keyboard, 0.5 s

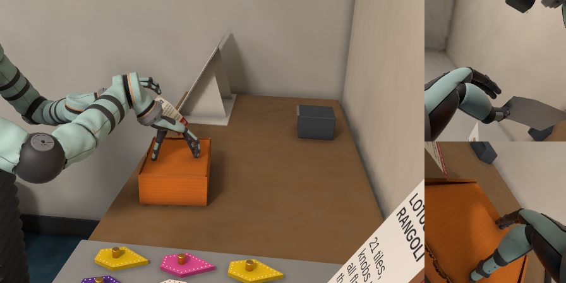R -83 472 1057, 5 100 1, 97 -5 22, 81, tips 13 -12 103, 18 90 104, 4 90 105. L -149 378 1225, 91 36 22, -38 93 5, 26, tips 13 -20 104, 17 -59 105, 4 -59 106. Base. Camera 556, 1 38 92, 100 -2 0

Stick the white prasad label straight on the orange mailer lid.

R> d13 r38 s28 q12 j1 x8 thumb 0 9 1 index 0 -7 2 middle 0 -4 0 L> d1 r16 w1 x1 thumb 0 0 1
